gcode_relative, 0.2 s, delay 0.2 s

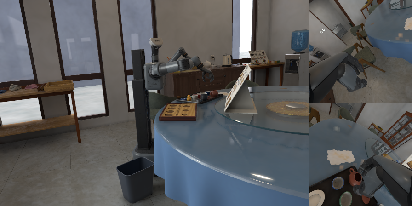R 532 -27 909, 1 0 -100, 99 -15 1, 39, tips 17 19 123, 26 75 124, 6 75 125, -13 40 67. L 375 554 999, -1 0 -100, -99 -11 1, 22, tips 17 -28 123, 25 -66 125, 6 -66 124, -13 -40 67. Base. Camera 412 -2116 1212, -18 96 -23, 98 17 -7

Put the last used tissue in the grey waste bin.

T1 G91 G1 X30.8 Y15.9 Z-16.2 A0.0 B0.0 C6.2 S39.2
T2 G91 G1 X0.0 Y0.0 Z0.0 A0.0 B0.0 C0.0 S22.5
